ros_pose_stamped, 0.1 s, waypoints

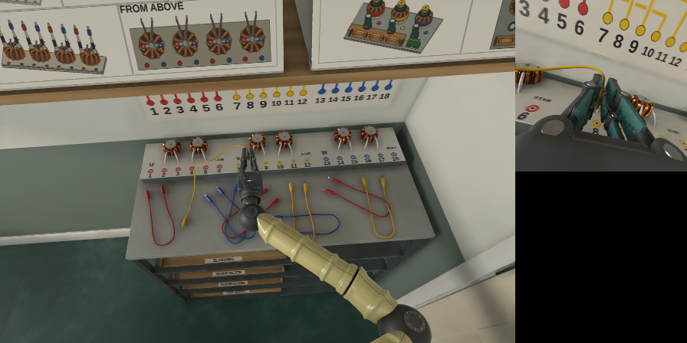R 900 -55 105, 96 27 -1, 27 -96 1, 11. Base. Camera 302 -233 965, 53 13 -84, 20 -98 -3
pose: {position: {x: 0.9002, y: -0.0550, z: 0.1050}, orientation: {x: -0.703, y: -0.098, z: -0.699, w: 0.093}}
gripper: {position: 0.0105}
base: {forward: 0.0000, left: 0.0000, turn_left: 0.000}

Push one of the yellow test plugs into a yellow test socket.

pose: {position: {x: 0.9004, y: -0.0552, z: 0.1045}, orientation: {x: -0.703, y: -0.098, z: -0.699, w: 0.093}}
gripper: {position: 0.0070}
base: {forward: 0.0001, left: 0.0000, turn_left: 0.001}
